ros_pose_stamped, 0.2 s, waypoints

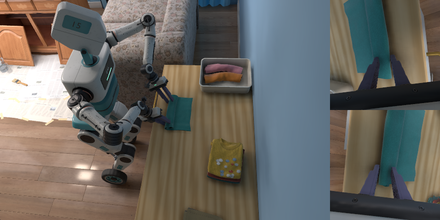R 457 -105 27, 49 22 -84, 87 0 50, 31. L 457 69 26, 49 -23 -84, -86 0 -50, 30. Base. Camera 760 -1084 1493, -17 58 -79, 98 14 -11
right_pose: {position: {x: 0.4570, y: -0.1046, z: 0.0275}, orientation: {x: 0.658, y: 0.699, z: 0.258, w: 0.105}}
right_gripper: {position: 0.0310}
left_pose: {position: {x: 0.4567, y: 0.0694, z: 0.0262}, orientation: {x: -0.656, y: 0.700, z: -0.262, w: 0.106}}
left_gripper: {position: 0.0301}
base: {forward: 0.0000, left: 0.0000, turn_left: 0.000}

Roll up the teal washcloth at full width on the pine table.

right_pose: {position: {x: 0.4569, y: -0.1046, z: 0.0265}, orientation: {x: 0.658, y: 0.700, z: 0.258, w: 0.105}}
left_pose: {position: {x: 0.4567, y: 0.0692, z: 0.0264}, orientation: {x: -0.656, y: 0.700, z: -0.262, w: 0.105}}
base: {forward: 0.0001, left: 0.0000, turn_left: 0.000}
